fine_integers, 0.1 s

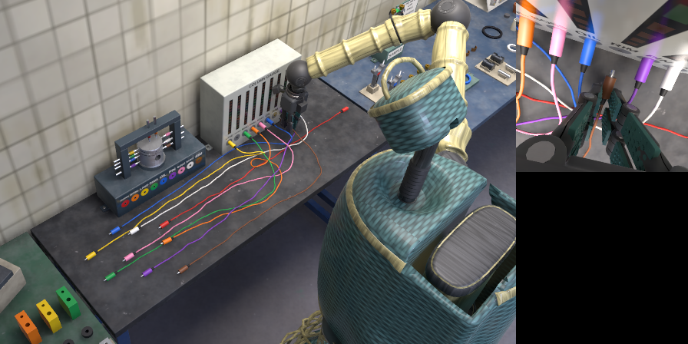R 668 -337 881, 5 0 -100, -3 -100 0, 12. Base. Camera -266 881 2312, 44 -51 -74, -70 -71 7
66764,-33721,88102,31401,-475,810,1212,0,0,0

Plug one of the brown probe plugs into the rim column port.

67098,-33769,88146,31422,-493,720,626,-1,0,1
